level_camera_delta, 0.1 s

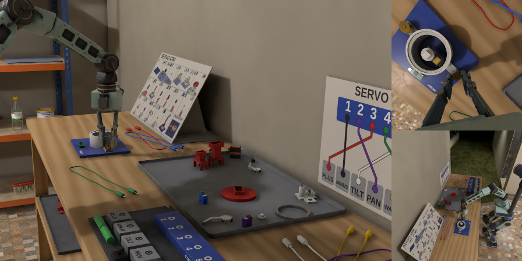R -303 492 1708, -1 100 -1, 99 1 -14, 25. Base. Camera 540, 0 25 97, 100 -1 0

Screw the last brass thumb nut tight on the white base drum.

R501500500499505499497 B500500500
